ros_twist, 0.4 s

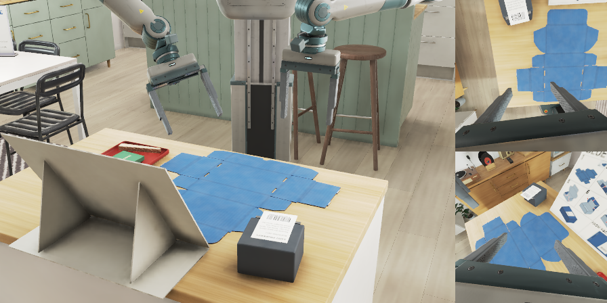R 628 -107 207, 44 46 -77, 49 -84 -21, 128. L 629 177 230, -2 -3 -100, -23 -97 3, 103. Base. Camera 1872 182 674, -90 -15 -40, -15 99 -2

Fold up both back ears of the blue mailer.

right_twist: {linear: {x: -0.068, y: -0.062, z: -0.106}, angular: {x: -0.31, y: 0.83, z: -0.97}}
right_gripper: {position: 0.128}
left_twist: {linear: {x: 0.039, y: -0.069, z: -0.114}, angular: {x: -0.02, y: 0.01, z: -0.11}}
left_gripper: {position: 0.100}
cmd_vel: {linear: {x: 0.000, y: 0.000}, angular: {z: 0.000}}
